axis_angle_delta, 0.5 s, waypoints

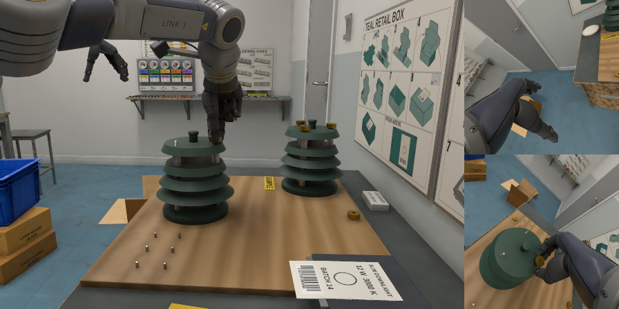R 474 -241 183, 0 0 -100, 64 77 0, 20, tips 13 29 124, 24 64 125, 5 63 125, -10 43 56, -22 42 51. L 436 273 289, 0 0 -100, -100 0 0, 96, tips 15 12 123, 21 -106 124, 4 -106 125, -13 -107 122, -28 -104 102. Base. Camera 67 -813 321, 60 76 -25, 79 -62 0

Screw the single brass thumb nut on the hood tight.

right position: -0.1 0.1 0.0; rotation: 0.77 0.37 -0.52 0.1; gripper: 2.6; thumb: 0.1 -0.3 0.0; index: -0.1 0.3 0.0; middle: 0.1 0.4 0.0; ring: 0.0 0.0 0.3; little: 0.1 -0.1 0.1
left position: 0.0 0.1 0.0; rotation: -0.43 -0.90 0.03 0.1
base: 0.0 0.0 0.0
